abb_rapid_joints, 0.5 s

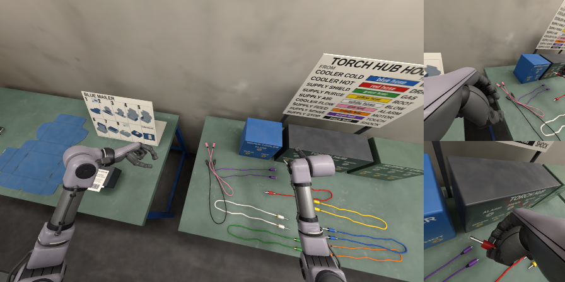R joints 1 18 109 3 -95 70, 434 -386 149, -1 33 -94, 43 -85 -30, 8, tips 14 34 125, 21 58 126, 5 56 126, -12 43 56, -28 40 51. L joints 0 42 122 77 -74 27, 422 243 278, -29 -63 -72, -95 27 14, 23, tips 15 -28 124, 22 -66 125, 5 -66 125, -11 -40 66, -27 -38 59. Torso joints 631. Base. Head 0 64. Camera 222 0 873, 44 0 -90, 0 -100 0
T_ROB_R: MoveAbsJ [0.8,17.9,108.5,2.9,-94.6,69.8], vmax, fine, tool0;
T_ROB_R: g_MoveTo 8.4;
T_ROB_R: Set_thumb [13.7,33.8,124.7];
T_ROB_R: Set_index [21.4,58.1,125.9];
T_ROB_R: Set_middle [5.0,56.3,125.7];
T_ROB_R: Set_ring [-11.8,42.6,55.6];
T_ROB_R: Set_little [-27.7,40.0,50.9];
T_ROB_L: MoveAbsJ [-0.1,42.2,122.4,76.9,-74.2,27.4], vmax, fine, tool0;
T_ROB_L: g_MoveTo 22.8;
T_ROB_L: Set_thumb [15.0,-27.8,124.4];
T_ROB_L: Set_index [22.1,-65.6,125.5];
T_ROB_L: Set_middle [5.0,-65.7,125.4];
T_ROB_L: Set_ring [-11.3,-40.0,66.1];
T_ROB_L: Set_little [-27.1,-37.7,59.2];
Set_torso [631.3];
Set_base [0.0,0.0,0.0];
Set_head [0.0,63.9];

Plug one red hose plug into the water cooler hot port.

T_ROB_R: MoveAbsJ [2.3,3.1,103.8,-8.1,-99.0,89.8], vmax, fine, tool0;
T_ROB_R: g_MoveTo 0.0;
T_ROB_R: Set_thumb [16.2,52.5,118.5];
T_ROB_R: Set_index [20.4,48.3,122.2];
T_ROB_R: Set_middle [5.0,46.7,120.9];
T_ROB_R: Set_ring [-11.5,41.9,56.1];
T_ROB_R: Set_little [-27.4,39.6,51.0];
T_ROB_L: MoveAbsJ [-0.1,42.3,122.4,77.0,-74.2,27.4], vmax, fine, tool0;
T_ROB_L: g_MoveTo 23.1;
T_ROB_L: Set_thumb [14.9,-27.5,124.4];
T_ROB_L: Set_index [22.5,-65.6,125.5];
T_ROB_L: Set_middle [5.0,-65.8,125.4];
T_ROB_L: Set_ring [-11.4,-40.0,65.6];
T_ROB_L: Set_little [-27.4,-37.8,59.0];
Set_head [0.1,63.9];
